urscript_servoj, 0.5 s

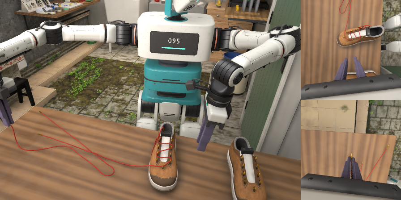R joints 107 66 -114 54 -80 87 90, 474 -610 116, 0 0 -100, -97 24 0, 5. L joints 111 27 -110 78 -64 78 136, 539 123 167, 0 -14 -99, -100 0 0, 24. Torso joints 317. Base. Camera 1118 31 695, -83 -11 -54, -14 99 1
servoj([1.8606, 1.1539, -1.9810, 0.9355, -1.3930, 1.5254, 1.5676]) # right
rq_move(245) # right
servoj([1.9301, 0.4667, -1.9173, 1.3576, -1.1240, 1.3686, 2.3786]) # left
rq_move(206) # left
set_torso([0.317])
set_base([0.000, 0.000, 0.0000])

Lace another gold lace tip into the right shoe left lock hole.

servoj([1.7008, 1.2322, -2.0006, 0.8756, -1.3422, 1.3637, 1.6078]) # right
rq_move(242) # right
servoj([1.9291, 0.4666, -1.9177, 1.3572, -1.1244, 1.3680, 2.3781]) # left
set_base([0.000, 0.000, -0.0001])
